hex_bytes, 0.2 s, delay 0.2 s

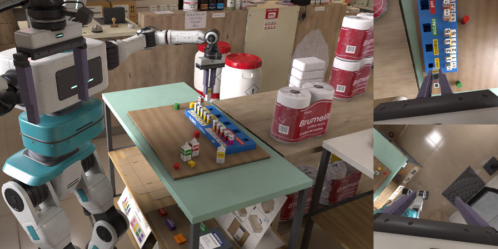R -259 330 720, 0 100 0, -49 0 -87, 128. L 123 653 1631, -2 100 -1, -89 -2 -45, 19. Base. Camera 788, 1 45 89, 100 -3 0

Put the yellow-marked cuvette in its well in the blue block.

8008008008008008000008007F087E7FD80480AE82800800800
